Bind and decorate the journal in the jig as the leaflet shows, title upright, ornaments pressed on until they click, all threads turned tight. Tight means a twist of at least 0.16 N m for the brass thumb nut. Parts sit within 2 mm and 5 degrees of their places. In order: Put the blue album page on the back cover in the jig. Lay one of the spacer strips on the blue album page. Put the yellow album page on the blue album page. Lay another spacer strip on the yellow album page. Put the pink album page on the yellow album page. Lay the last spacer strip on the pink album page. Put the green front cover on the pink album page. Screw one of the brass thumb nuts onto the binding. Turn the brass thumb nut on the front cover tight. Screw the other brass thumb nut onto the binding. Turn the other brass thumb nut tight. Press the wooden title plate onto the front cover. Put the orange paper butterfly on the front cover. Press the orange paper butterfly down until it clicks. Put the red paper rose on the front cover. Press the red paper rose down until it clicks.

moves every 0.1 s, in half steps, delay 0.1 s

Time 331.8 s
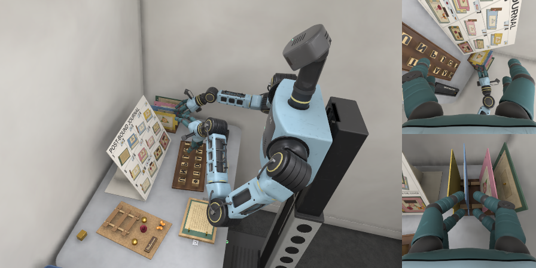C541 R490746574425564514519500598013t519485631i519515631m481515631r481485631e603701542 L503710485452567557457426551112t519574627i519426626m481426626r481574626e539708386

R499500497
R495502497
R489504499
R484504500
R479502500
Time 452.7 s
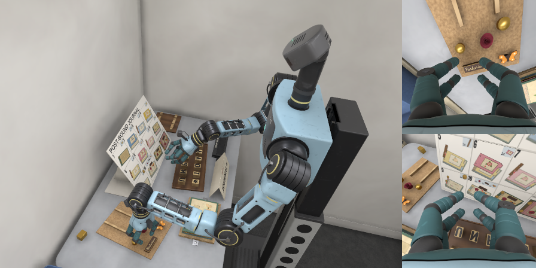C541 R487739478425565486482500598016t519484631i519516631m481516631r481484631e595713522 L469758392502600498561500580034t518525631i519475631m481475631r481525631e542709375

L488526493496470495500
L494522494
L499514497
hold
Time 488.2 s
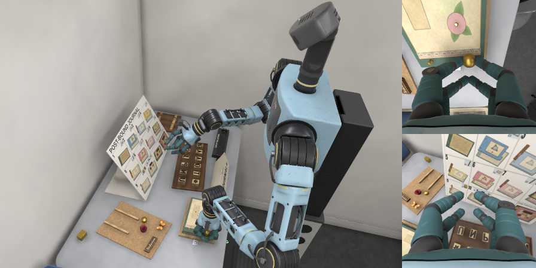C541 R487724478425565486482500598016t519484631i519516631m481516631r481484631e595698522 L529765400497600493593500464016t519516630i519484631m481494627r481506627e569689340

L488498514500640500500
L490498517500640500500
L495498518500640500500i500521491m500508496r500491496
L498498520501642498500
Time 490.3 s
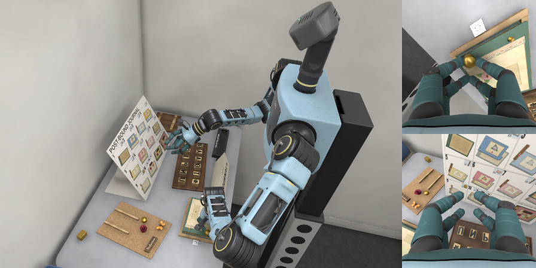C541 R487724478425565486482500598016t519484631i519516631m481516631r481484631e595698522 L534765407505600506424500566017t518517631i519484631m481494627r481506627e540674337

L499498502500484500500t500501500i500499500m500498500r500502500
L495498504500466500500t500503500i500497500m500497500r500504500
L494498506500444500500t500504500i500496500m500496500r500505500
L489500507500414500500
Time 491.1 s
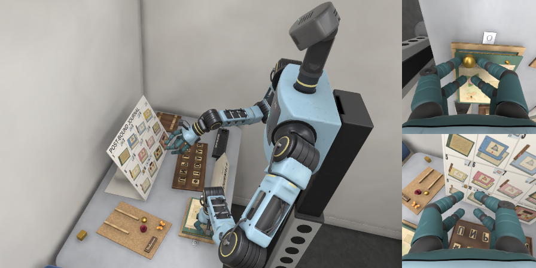C541 R487724478425565486482500598016t519484631i519516631m481516631r481484631e595698522 L531764408501600508400501503026t518522631i519480631m481488628r481512628e544676336

L484498491500364500500m500495502
L486500488500364500500m500496501r500504501
L489500487499364502500m500497501
L491500483499366502500
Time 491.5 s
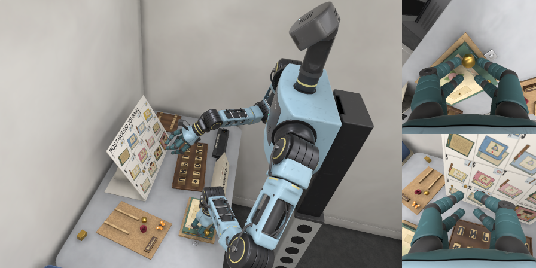C541 R487724478425565486482500598016t519484631i519516631m481516631r481484631e595698522 L528764407495600506429501430026t518521631i519479631m481481630r481519630e550679336

L495498481499366502500r500502500e530516503
L500498479500366500500m500499500
L505500480500366500500
L508500482500364500500
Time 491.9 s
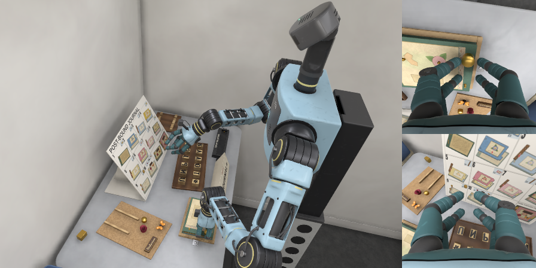C541 R487724478425565486482500598016t519484631i519516631m481516631r481484631e595698522 L526764403492600500502500400026t518521631i519479631m481479631r481521631e555682336

L512500484499364502500
L515500486499364502500
L518500489499366502500
L520500493500366500500
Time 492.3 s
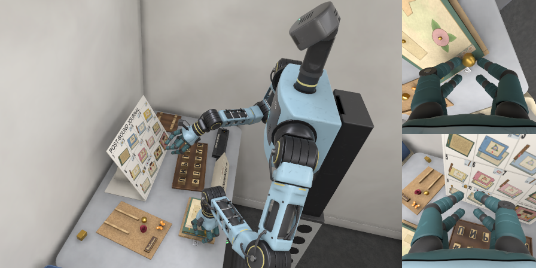C541 R487724478425565486482500598016t519484631i519516631m481516631r481484631e595698522 L528764400495600495574500433026t518521631i519479631m481479631r481522631e563686338

L522498494500366500500
L522498498500366500500
L520500502497372501500
L517504503497410501500e538518526
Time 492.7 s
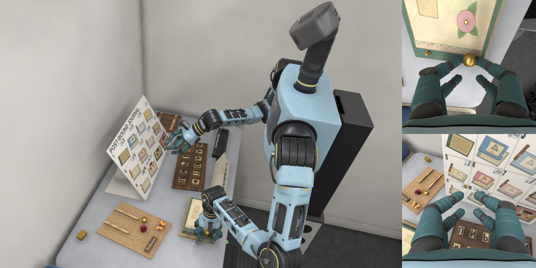C541 R487724478425565486482500598016t519484631i519516631m481516631r481484631e595698522 L531764399501600493600500507026t518521631i519479631m481479631r481522631e573691342

L511506501
L504506500500486500500
Lt501500500
Li500499500
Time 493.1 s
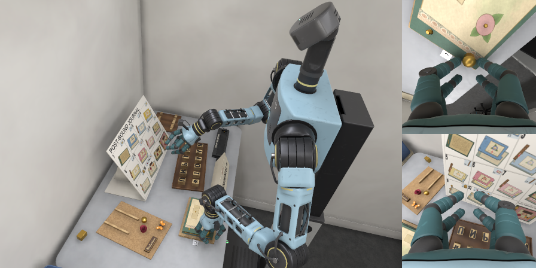C541 R488724478425565486482500598016t519484631i519516631m481516631r481484631e595698522 L533765400503600493589500546026t518521631i519479631m481479631r481522631e578693345

hold
Li500499501
L500504500t500501501
L502500501i500499501
L501498503
Li500498501
hold
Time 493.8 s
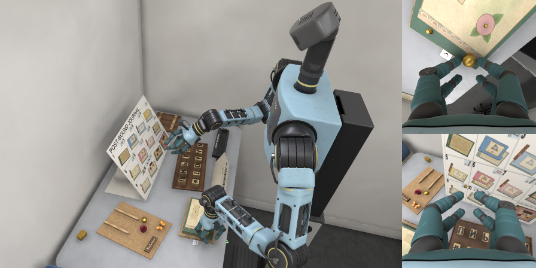C541 R487724478425565486482500598016t519484631i519516631m481516631r481484631e595698522 L533765400504600493589500546026t519521631i519479631m481479631r481522631e578693345

hold
hold
Lt500494500i500505500m500505500r500496500
Li500506500
Lt500494499
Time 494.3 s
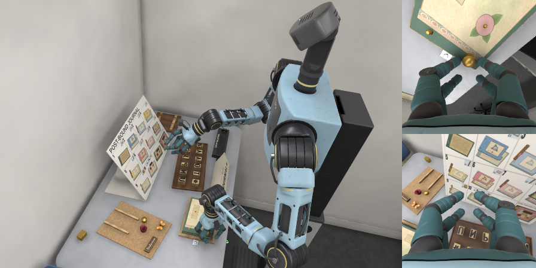C541 R487724478425565486482500598016t519484631i519516631m481516631r481484631e595698522 L533764400504600493589500545026t519521632i519478632m481479631r481521631e578693346

Lt500499499i500506499m500505500r500496500
Li500501499m500505500r500496500
hold
Lm500505500r500496500
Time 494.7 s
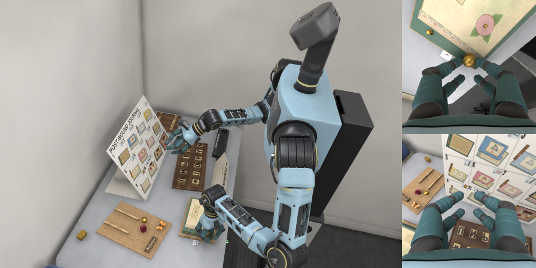C541 R487724478425565486482500598016t519484631i519516631m481516631r481484631e595698522 L533764400504600493589500545020t519518631i519482632m481485631r481516631e578693346

Lm500505500r500496500
Lt500500501
Lt500500501m500505500r500496500
Lm500505500r500496500
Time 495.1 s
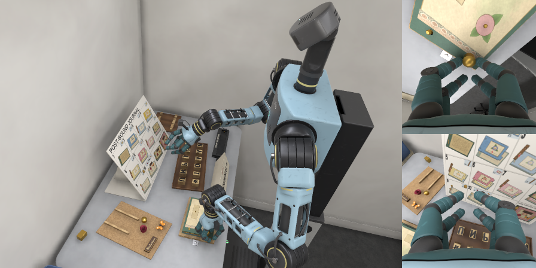C541 R487724478425565486482500598016t519484631i519516631m481516631r481484631e595698522 L533764400504600493589500545020t519518631i519482631m481491631r481512631e578693346

Lt500500499i500500501
Lr500496500
Lr500496500
Lr500496500
Lt500495499i500510497m500509496r500492497
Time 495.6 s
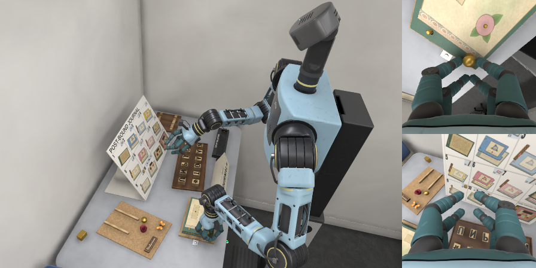C541 R487724478425565486482500598016t519484631i519516631m481516631r481484631e595698522 L533764400504600493589500545021t519519631i519481632m481494631r481508631e578693346

Lt500482493i500529486m500527484r500475485
Lt500472485i500542471m500539467r500462469
Lt500469481i500545465m500541460r500459462
Lm500541461
Lt500470482r500459463
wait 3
L500498500500512500500
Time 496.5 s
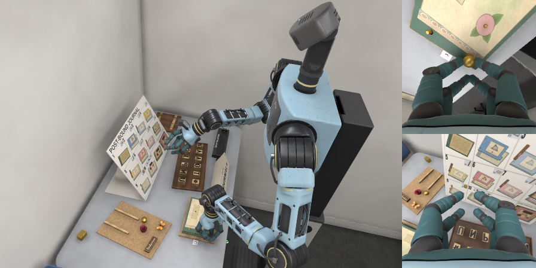C541 R487724478425565486482500598016t519484631i519516631m481516631r481484631e595698522 L533765400503600493589500545015t519516630i519484631m481497630r481506630e578693346

L498498499500526500500
L494498499500554500500
L490500497500576500500
L488500498500592500500
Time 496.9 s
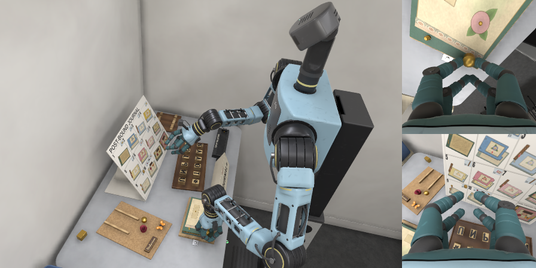C541 R487724478425565486482500598016t519484631i519516631m481516631r481484631e595698522 L532765400502600492596500527015t519516630i519484631m481497630r481506630e576692345

L487500499500598500500
L487498502501600498500
L488500505501600498500
L489500507501600498500
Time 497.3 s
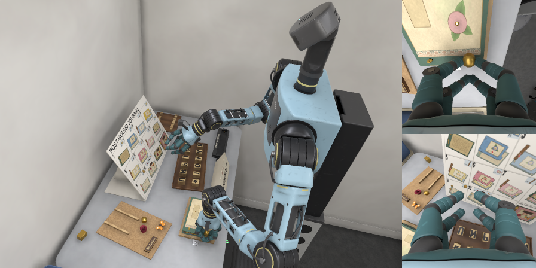C541 R487724478425565486482500598016t519484631i519516631m481516631r481484631e595698522 L529765399497600492595500469015t519516630i519484631m481497630r481506630e569689341

L491500508500594500500
L494500506500566500500
L498500503500534500500
hold
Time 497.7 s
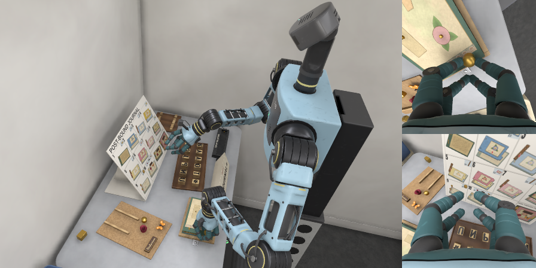C541 R487724478425565486482500598016t519484631i519516631m481516631r481484631e595698522 L527765401494600495569501428015t519516630i519484631m481497630r481506630e563686338

hold
hold
L500500500498512499500
L499500502498528499500
L497500505500554500500
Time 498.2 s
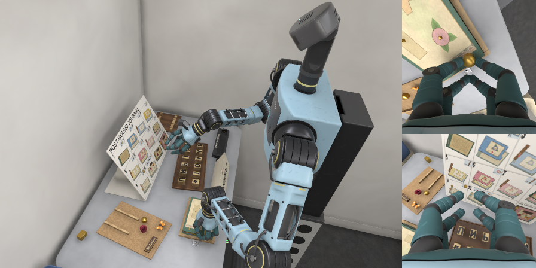C541 R487724478425565486482500598016t519484631i519516631m481516631r481484631e595698522 L527765401494600495566501425015t519516630i519484631m481497630r481506630e562686338

L497500510500578500500
L498500512500592500500
L497500514498598499500
L499500513498600499500
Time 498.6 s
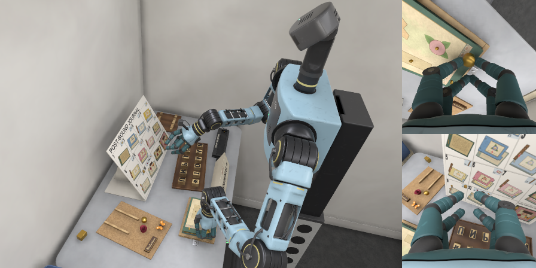C541 R487724478425565486482500598016t519484631i519516631m481516631r481484631e595698522 L526765403492600498532501405015t519516630i519484631m481497630r481506630e558684337

L503500515500600500500
L505500515500602500500
L506498513500596500500
L505498507500568500500
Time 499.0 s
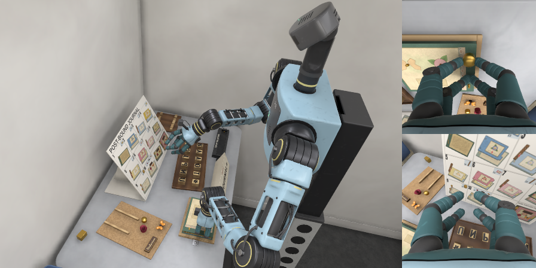C541 R487724478425565486482500598016t519484631i519516631m481516631r481484631e595698522 L526765405493600503474501404015t519516630i519484631m481497630r481506630e553682336

hold
hold
hold
hold
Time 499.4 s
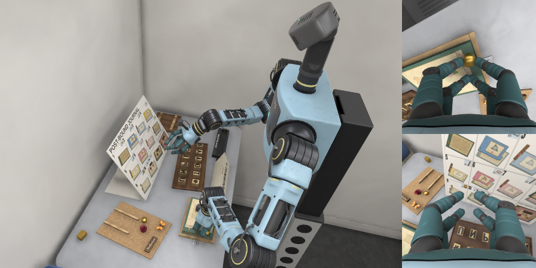C541 R487724478425565486482500598016t519484631i519516631m481516631r481484631e595698522 L527765406494600505447501415015t519516629i519484631m481497630r481506630e551680336

L507498504499540502500
L508498509499574502500
L509498508500570500500
L505500503500540500500
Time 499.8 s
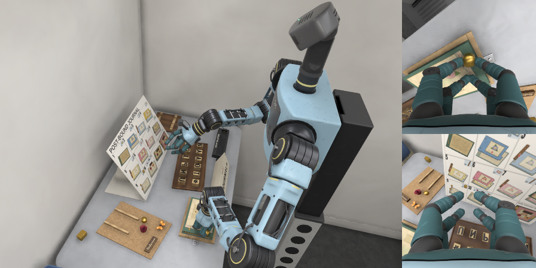C541 R487724478425565486482500598016t519484631i519516631m481516631r481484631e595698522 L527765407494600506432500427015t519516629i519484631m481497630r481506630e550680336

hold
hold
hold
L503498502500526500500t499471483i501545465
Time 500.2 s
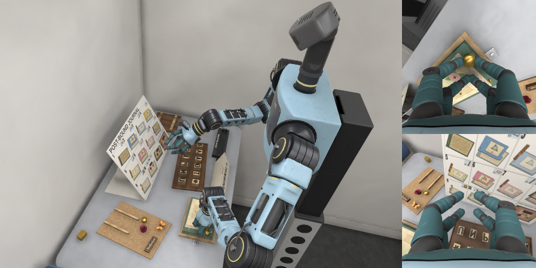C541 R487724478425565486482500598016t519484631i519516631m481516631r481484631e595698522 L528765408496600507420501440015t519516629i519484631m481497630r481506630e548679336

L507498504500548500500
L508498502499546502500
L504498500499528502500
Li501545465
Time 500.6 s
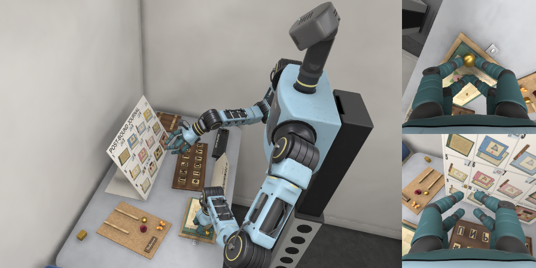C541 R487724478425565486482500598016t519484631i519516631m481516631r481484631e595698522 L528765408497600508410501456015t519516629i519484631m481497630r481506630e547678336

Li501545465
Li501545465
Lt499477488i501537476m500534473r500466474
L501498498500492500500t500492497i501514494m500513493r500487493
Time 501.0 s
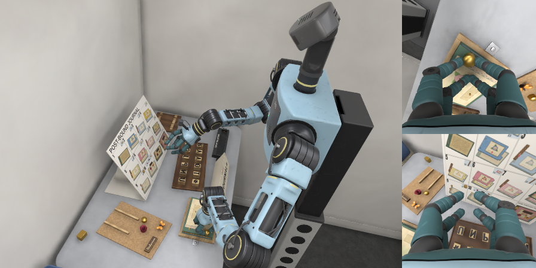C541 R487724478425565486482500598016t519484631i519516631m481516631r481484631e595698522 L529765408497600508408501460015t519516629i519484631m481497630r481506630e547678336

L499498497500486500500t500501500i500499500m500499500r500501500
L499498497500482500500t500503500i500497500m500497500r500503500
L498498499499482502500t500505500i500496500m500495500r500505500
Lt500512501i500490500m500481500r500516500
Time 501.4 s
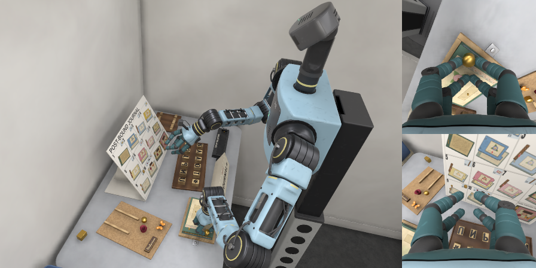C541 R487724478425565486482500598016t519484631i519516631m481516631r481484631e595698522 L528765408497600508411501454020t519518630i519481631m481495631r481509631e547678336

L500498500t499510501i500490500
Lt499504501i500495500m500485500
Lt499498501i500500499r500506500
Li500502500
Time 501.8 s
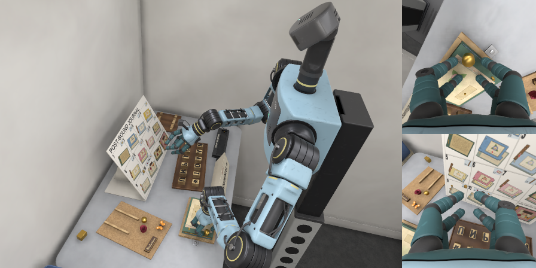C541 R487724478425565486482500598016t519484631i519516631m481516631r481484631e595698522 L528764408496600507414500450039t519528631i519473631m481478631r481522631e547679336

L502496501i500502500
L502488501
L502474501
L502456501
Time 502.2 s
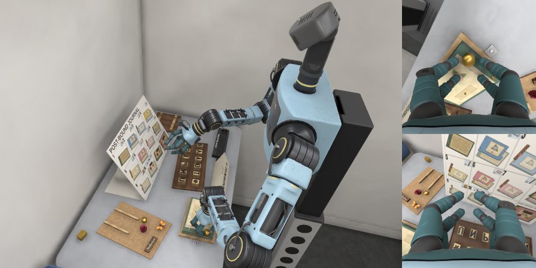C541 R487724478425565486482500598016t519484631i519516631m481516631r481484631e595698522 L528764408496600507414500450034t518525631i519475631m481475631r481525631e547678336

L502440501
L502442501
L503454499
L503474499
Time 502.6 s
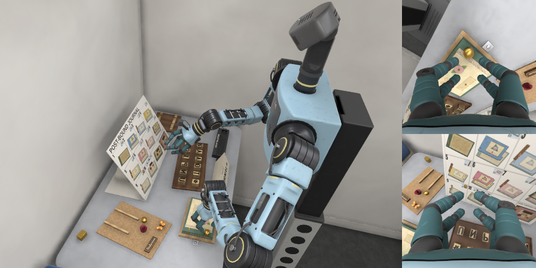C541 R487724478425565486482500598016t519484631i519516631m481516631r481484631e595698522 L528755408496600507414500450034t518525631i519475631m481475631r481525631e547675334

hold
hold
L502498501
hold
hold
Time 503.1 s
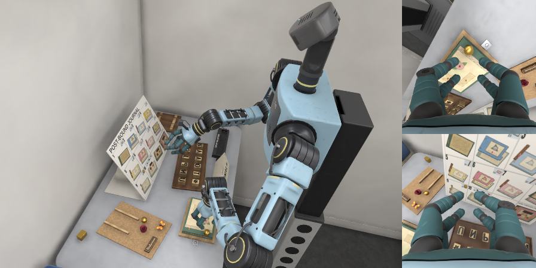C541 R487724478425565486482500598016t519484631i519516631m481516631r481484631e595698522 L528752408496600507414500450034t518525631i519475631m481475631r481525631e546674333

hold
hold
L501500503
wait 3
R502498501 L503498499
R502488501e500490500 L503488499e496486500
R502472501e500472500 L503472499e495470501
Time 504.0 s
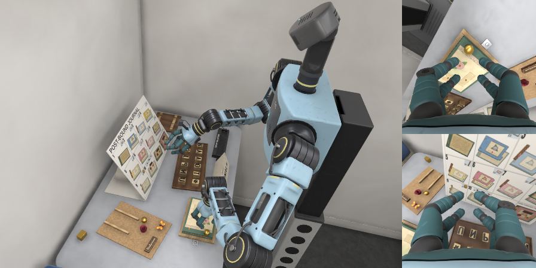C541 R487724478425565486482500598016t519484631i519516631m481516631r481484631e595698522 L528752408496600507414500450034t518525631i519475631m481475631r481525631e546674333

R502454501e498456499 L502454501e496454500
R503442499e497448501 L502442501e497446501
R503438499e497446501 L502438501e498444499
R503442499e498446499 L502442501e498446499
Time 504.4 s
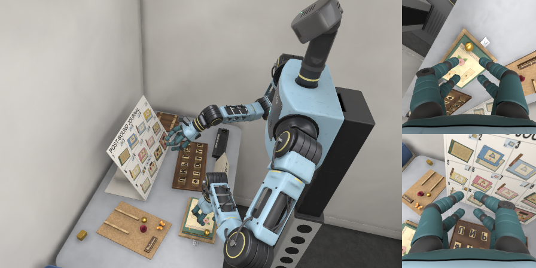C541 R487718478425565486482500598016t519484631i519516631m481516631r481484631e595692522 L528745408496600507414500450034t518525631i519475631m481475631r481525631e546668333

R502456501e501448498 L500456500e501450503
R502474501 L500474500
hold
hold
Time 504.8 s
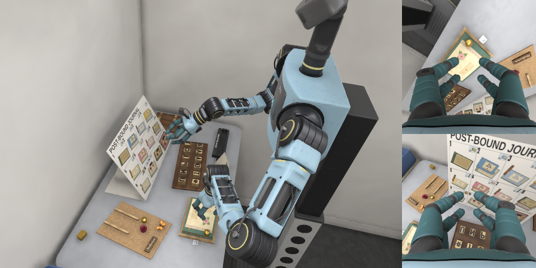C541 R487709478425565486482500598016t519484631i519516631m481516631r481484631e595683522 L528737408496600507414500450034t518525631i519475631m481475631r481525631e546659333

hold
L513498510500496500500
L524498523500490500500
L544502544500482500500
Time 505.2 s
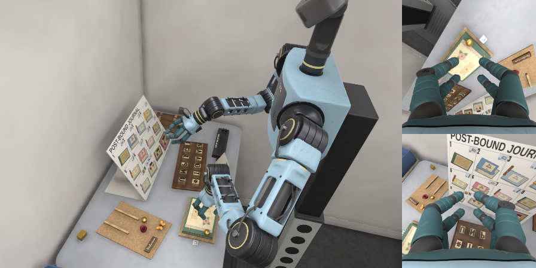C541 R487709478425565486482500598016t519484631i519516631m481516631r481484631e595683522 L529737409496600507414500449034t518525631i519475631m481475631r481525631e546659333

L559512559500474500500
L572530571500468500500
L577548579500466500500
L576566578500466500500
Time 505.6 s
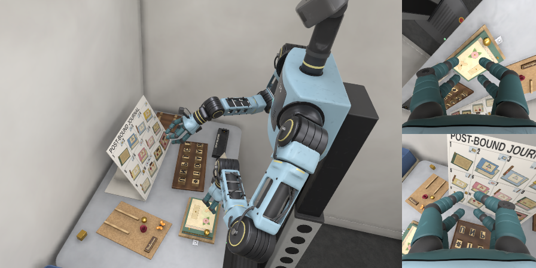C541 R487709478425565486482500598016t519484631i519516631m481516631r481484631e595683522 L538740419495600506423500436033t518525631i519475631m481475631r481525631e548667340

L571578573500468500500
L562588561502474501500
L552590550502478501500
L539584536502484501500
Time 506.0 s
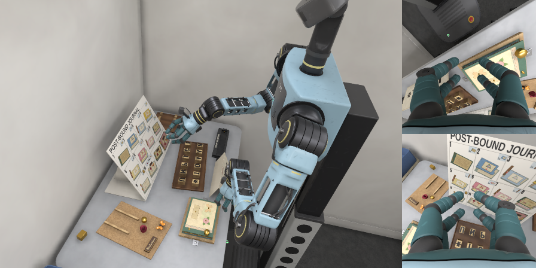C541 R487709478425565486482500598016t519484631i519516631m481516631r481484631e595683522 L550754431494600505436500423033t518525631i519475631m481475631r481525631e554679353

L526574524502490501500
L515554511
L505536503
L503518499
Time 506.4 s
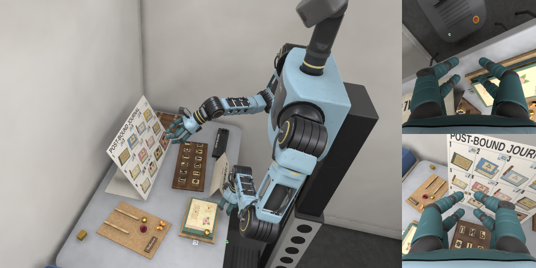C541 R487709478425565486482500598016t519484631i519516631m481516631r481484631e595683522 L554766435493600505441500419033t518525631i519475631m481475631r481525631e559683361

hold
hold
L501500498500498500500
hold
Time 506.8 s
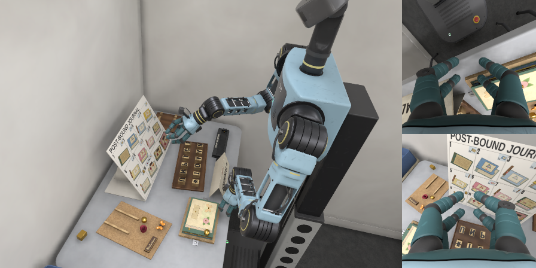C541 R487709478425565486482500598016t519484631i519516631m481516631r481484631e595683522 L554768435493600505441500419033t518525631i519475631m481475631r481525631e559683362

hold
L499498502
L496498502
L492500502
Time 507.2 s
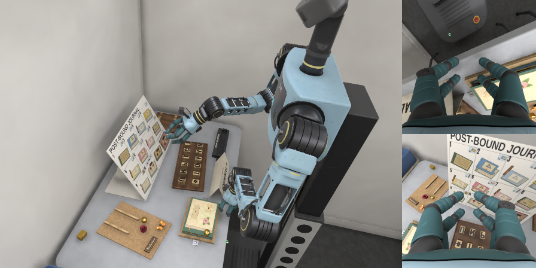C541 R487709478425565486482500598016t519484631i519516631m481516631r481484631e595683522 L554768435493600505442500419033t518525631i519475631m481475631r481525631e560683362

L488500500
L487500502500502500500
L487498502
hold
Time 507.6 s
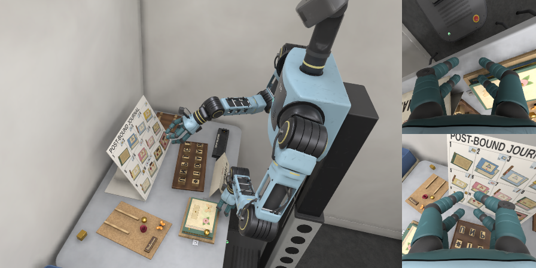C541 R487709478425565486482500598016t519484631i519516631m481516631r481484631e595683522 L552768436494600505441500419033t518525631i519475631m481475631r481525631e559683363

L493498501
hold
Lr500502500
hold
Lr500503501
